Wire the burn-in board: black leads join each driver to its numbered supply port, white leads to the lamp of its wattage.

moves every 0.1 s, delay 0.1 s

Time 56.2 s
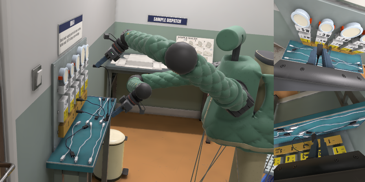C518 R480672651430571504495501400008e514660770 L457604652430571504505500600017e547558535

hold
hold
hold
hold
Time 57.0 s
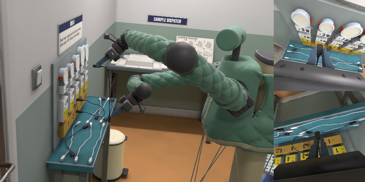C518 R480671651430571504495501400008e514660770 L457604652430571504505500600017e547558535

R500503502500492500500
R500505503499489500500e506501521
R500506504499487501500
R499506503500486501500
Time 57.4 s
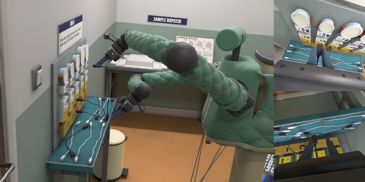C518 R480673651430571495507500400040e515660775 L457604652430571504505500600017e547558535

R497506501500488500500 L502498501
R493505500500491500500
R490505499499495500500
R488504498
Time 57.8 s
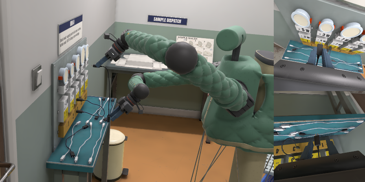C518 R478676651431571484522500403040e518661782 L457604652430571504505500600017e548558535

R490502498
R494501499500500500500
R498500500
hold
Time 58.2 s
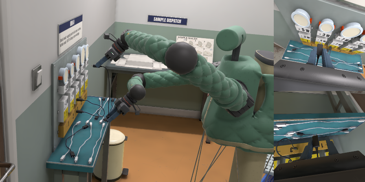C518 R474678651431571484523500403040e518661783 L457604652430571504505500600017e547558535

R501498501
hold
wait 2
R501498501500500500460
hold
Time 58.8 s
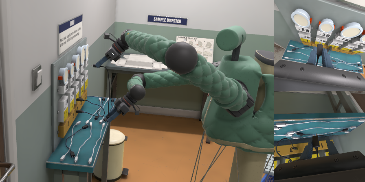C518 R474678651431571484523500403040e518662783 L457604652430571504505500600017e547558535

hold
hold
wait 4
R501498501502498501500
R501497501506495502500
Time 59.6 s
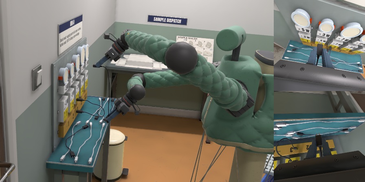C518 R474678651431571484523500403017e518661783 L457604652430571504505500600017e547558535

R500495502511491503500e495481501 L501500499
R499493502516486504500e493471501 L501501496
R498492503522480505500 L501504491
R497493504527477506500 L501506486
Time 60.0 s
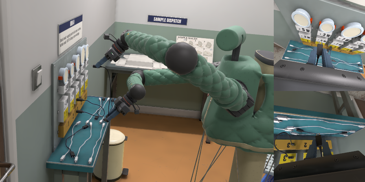C518 R473677651430570485534515407017e516654783 L457605651430571504505500600017e548558534

R496493505530475506500 L500510480
R495493504531474506500e494455500 L500512474
R493495504530474506500e495454497 L500514472
R491497505532473506500 L500515470e510519480
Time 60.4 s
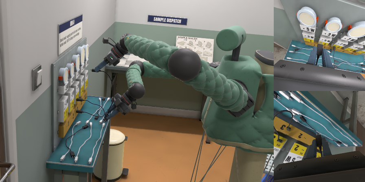C518 R471675652429570489559551437017e513637784 L456609643430571504506500600017e551563528

R491500505532474504500 L500517472e509520481
R489498505532474504500 L499515473e508517482
R488502505532474504500 L499522476e506520484
R486503504532474504500 L498523479e504519487
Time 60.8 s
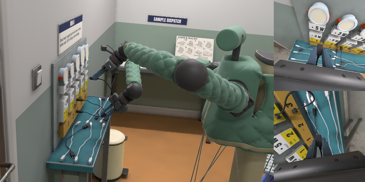C518 R467675654428569494569572491017e512617782 L456616631430571504506500600017e556570519

R485503504532475503500 L499525483e501519490
R484504505532475502500 L498528485e499519491
R483505504532474502500 L498530487e498518493
R482506504532475501500 L498530489e498518493
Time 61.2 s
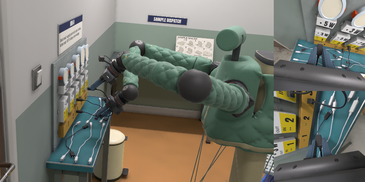C518 R460677656426568499559565548017e512601776 L454627623430571504506500600017e559577513

R481506504532475501500 L498531489e497518495
R479506503532475501500 L498531488e497518495
R478507504531476500500 L498530489e497518495
R477507503527480500500 L498527490e497516496
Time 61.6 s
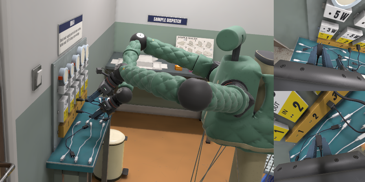C518 R452680657425566502533534588017e513588768 L453641617430571504505500600017e559584510

R476506503522484500500 L499523492e497514497
R476506503516488500500 L499517493e497511498
R479504503509492500500 L500511496e497508499
R483503503504496500500 L500506498e496505501
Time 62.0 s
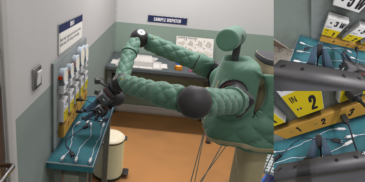C518 R442683658425566506510503599017e513582760 L452651613430571504506500600017e559589508

R489501501 L501502500
R494500500
R498499500
hold
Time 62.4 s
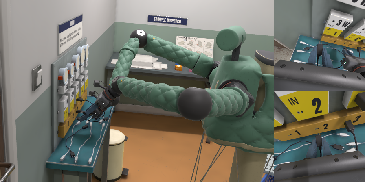C518 R436685658425566506507499600017e513583758 L451653613430571504505500600017e560590508

hold
hold
R498499501
R494499501
R491499502500499499500
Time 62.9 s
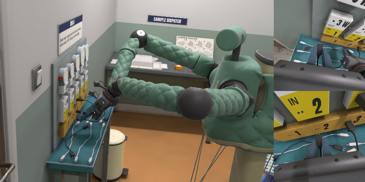C518 R436685658425566506507499600017e512583758 L451653613430571504505500600017e560590508

R490498502
R489498502
R489498501
R488498501
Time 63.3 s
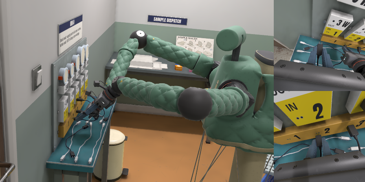C518 R431685659425566505506499600017e512584758 L451653613430571504505500600017e560590508

R487498502
R487498502
R487498502
R490499502
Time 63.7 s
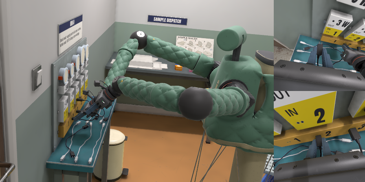C518 R429685659427568505506499600017e512585758 L452653613430571504505500600017e559590508

R493499502
R497499501
R501499501
R502499501
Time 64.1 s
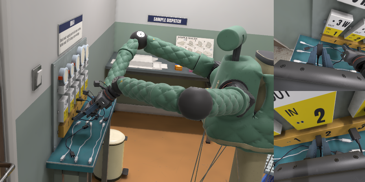C518 R429685659426567505506499600017e512585758 L451653613430571504505500600017e559590508

hold
R501498501
hold
hold
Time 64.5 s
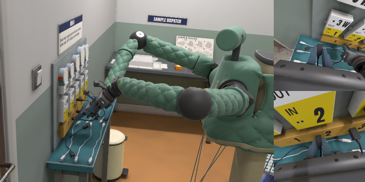C518 R429685659425566505506499600017e512585758 L451653613430571504505500600017e559590508

hold
R501498501500500500511
hold
hold
hold
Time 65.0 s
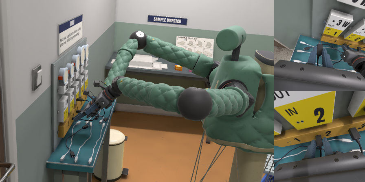C518 R429685659426567505506499600028e512585758 L451653613430571504505500600017e560590508

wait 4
R503497501
R505495501
R510492501
R516488501
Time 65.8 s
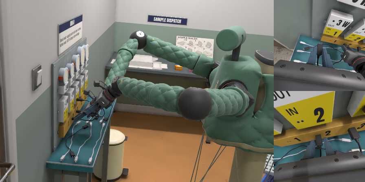C518 R430684659425566505506499600028e512585759 L451653613430571504505500600017e560590508

R525484503
R535481506
R545481510e508483510 L501499504
R551482512 L501500508500500501500
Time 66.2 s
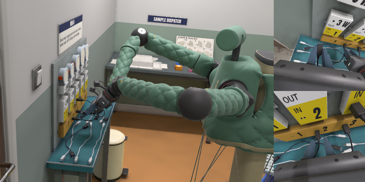C518 R439679659425566505506499600028e514580762 L451653613430571504505500600017e560590508

R555483515500501500500 L500502515500500502500
R554486518 L499504523500500502500
R550487524500502500500 L497507533499500503500
R542489532500505499500e511489522 L496509543499500504500e463498530
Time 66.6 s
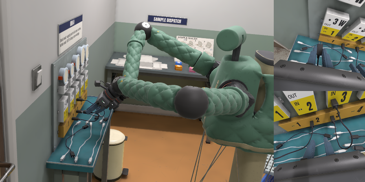C518 R460672665425566505506499600028e519571769 L451654618428570504505500600017e555589511

R532492542500507499500e512491526 L495511549500500505500e459499535
R520494549500510499500e512495531 L495511549500500505500e459501537
R512496557500512499500e514500537 L493511545500500505500e461504537
R505497562500513499500e516502540 L489510538500500504500
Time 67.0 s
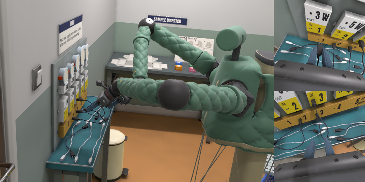C518 R474669680426567511515500599028e525566781 L449659636424565504505501600017e541588524

R502497564500514499500e517504542 L485509530500500503500
R500497566499515499500e519505543 L481507523
R501498565499514499500e521505542 L480505516
R501498565500514499500e522506541 L483504510
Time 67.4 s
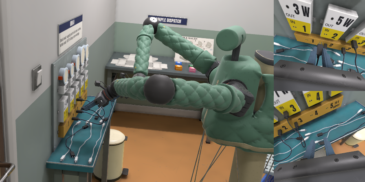C518 R475669706431568525534500594028e534566799 L443664649422562503505501600017e530589536

R501498565500514498500e523508539 L487502507
R501497565500515499500e524508539 L492500504
R502497564499514499500e525520543 L496500503
R502498561499513499500e524541551 L499499501
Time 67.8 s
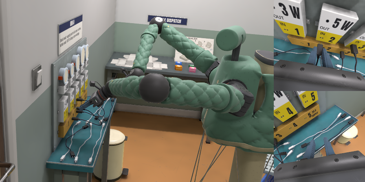C518 R476668732438569537552500586028e545568816 L437666653422562504505501600017e526590540

R501499553500512499500e521545547
R501499546500510499500e518531532
R501498532500507500500
R501497520501505500500
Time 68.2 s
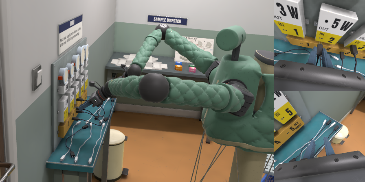C518 R476668755446571546565500576028e556581835 L436666653422562504505501600017e526590541

R501497510501503500500
hold
hold
R501499499
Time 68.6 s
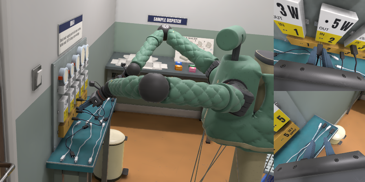C518 R476668761449571549569500573028e560582838 L436666653422562504505501600017e526590541

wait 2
L501498499
R501498497 L501498498
L501499497
L501499498
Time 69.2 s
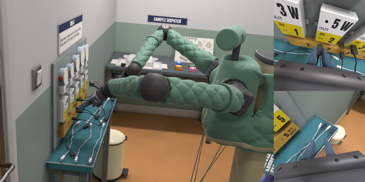C518 R476668761449571549569500573028e559582838 L436666653422562504505501600017e526590541

hold
hold
R500501503500503500495 L499498500500500499500
R500505507500507500500 L495497500500500498500
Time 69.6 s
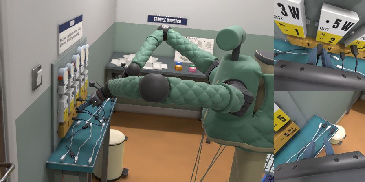C518 R476668760449571549569500573028e559582838 L436666653422562504505501600017e526590540

R499510513500512500500 L491497501499500498500
R497514519500517500500 L490498501499500498500
R496518524500522500500 L490498501
R497520526500524500500e483514490 L490498500
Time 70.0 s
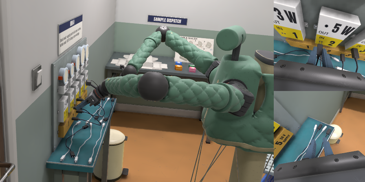C518 R475673767459571558581500558023e556585836 L432665653424565503505502600017e525589542

R498521526500525500500e484515491 L488497500
R498520525500524500500e484515490 L487497500
R497521526500524500500 L486498500
R497522526500524500500 L487498500500500502500
